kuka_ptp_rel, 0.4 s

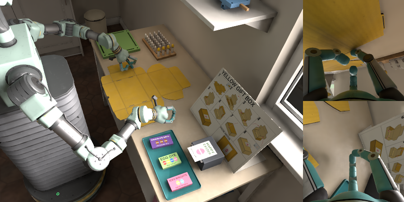R joints 28 40 -35 96 33 -53 109, 649 -292 49, 84 10 -53, 37 -83 42, 66, tips 0 -111 126, 6 0 143, -6 0 143. L joints 56 41 -72 94 67 -68 -24, 609 200 15, 49 -19 -85, 16 98 -13, 9, tips 0 0 146, 16 -9 108, -16 -9 108. Torso joints 322. Base. Camera 189 -956 1036, 30 60 -74, 90 -43 2

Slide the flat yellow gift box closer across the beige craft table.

R: PTP_REL {A1 -4.64, A2 2.06, A3 1.50, A4 6.41, A5 -1.26, A6 -1.67, A7 2.46}
R: GRIP(50.9)
L: PTP_REL {A1 -3.36, A2 4.49, A3 -0.16, A4 10.35, A5 -4.03, A6 -2.97, A7 8.21}
L: GRIP(9.8)
SET_torso({t1 1.1})
